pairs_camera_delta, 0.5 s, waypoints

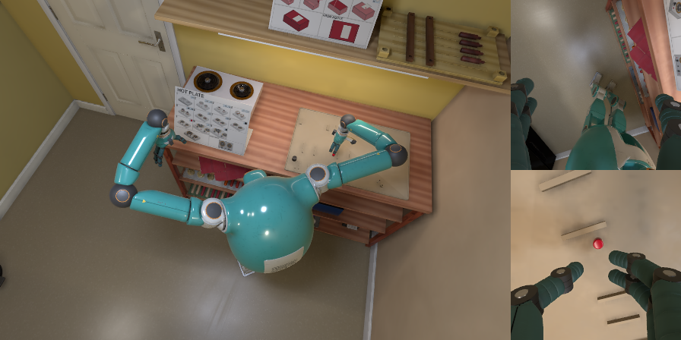R 438 -124 1629, -3 47 88, -50 76 -42, 27, tips 0 -22 145, 12 22 147, -12 21 147. L -368 -80 1296, -3 46 89, 67 -65 36, 126, tips 0 75 145, 12 -74 147, -12 -74 147. Base. Camera 2313, 3 -46 -89

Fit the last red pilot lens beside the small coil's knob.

R: position x=+2 y=+30 z=+45 grip=+1 thumb thumb_x=+0 thumb_y=+0 thumb_z=+0 index index_x=+0 index_y=+0 index_z=+0 middle middle_x=+0 middle_y=+0 middle_z=+0 | L: position x=+0 y=+0 z=+0 | base forward=+0 left=+0 turn_left=+0.0
